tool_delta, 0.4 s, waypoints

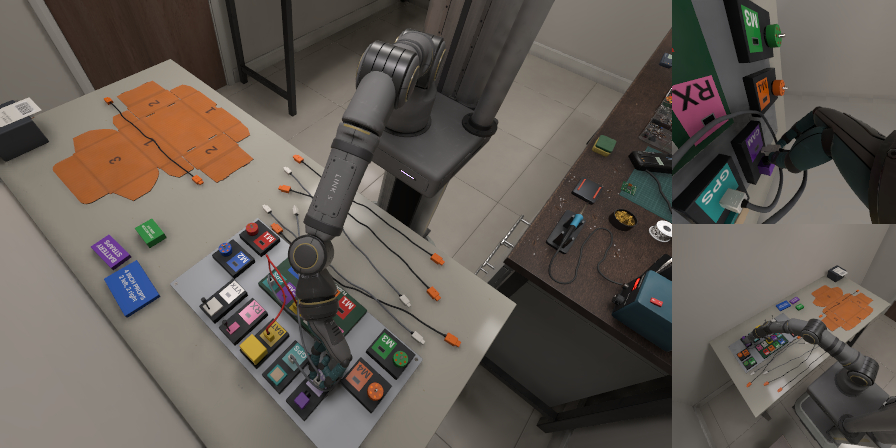R 4 640 129, -38 76 -53, 77 -7 -64, 2, tips 14 29 104, 13 50 105, 6 38 53. Base. Camera 696, 4 82 58, 100 -5 0

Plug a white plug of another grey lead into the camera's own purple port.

R501500504498512501498t500508498i501493498m500500500
